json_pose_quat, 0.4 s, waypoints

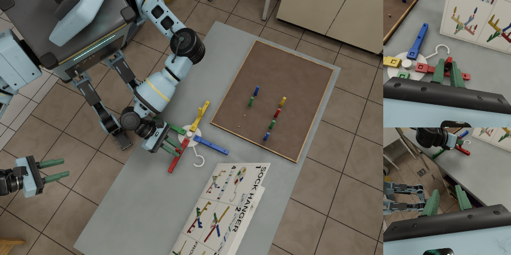R 457 -314 172, 11 81 -58, 99 -13 0, 37. L 605 24 55, 76 34 -55, 42 -91 3, 14. Base. Camera 919 -109 1058, -33 21 -92, 61 79 -4
{"right": {"position": [0.457, -0.314, 0.172], "rotation": [0.300, -0.669, -0.585, -0.346], "gripper": 0.037}, "left": {"position": [0.605, 0.024, 0.055], "rotation": [0.090, -0.859, -0.196, -0.464], "gripper": 0.014}, "base": [0.000, 0.000, 0.000]}

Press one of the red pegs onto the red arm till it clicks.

{"right": {"position": [0.458, -0.314, 0.171], "rotation": [0.298, -0.674, -0.581, -0.346]}, "left": {"position": [0.607, 0.025, 0.041], "rotation": [0.094, -0.863, -0.191, -0.459], "gripper": 0.000}}
